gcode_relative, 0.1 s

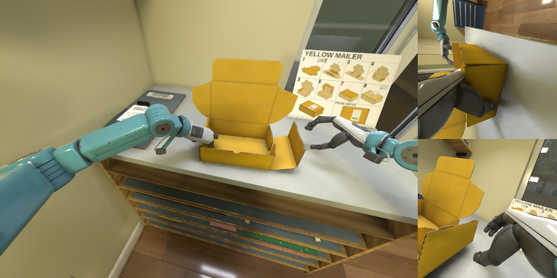R 631 -216 965, 28 57 -78, 85 23 47, 51, tips 14 14 125, 21 80 126, 4 80 126. L 594 144 906, 67 8 -73, -6 100 5, 5, tips 15 -39 123, 22 -58 125, 4 -59 125. Base. Head 14 43. Camera 167 20 1316, 71 18 -68, 25 -97 0

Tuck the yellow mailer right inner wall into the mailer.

T1 G91 G1 X-1.0 Y4.9 Z-8.8 A0.6 B-0.5 C-1.0 S51.6
T2 G91 G1 X0.0 Y0.0 Z0.0 A0.0 B0.0 C0.0 S0.0
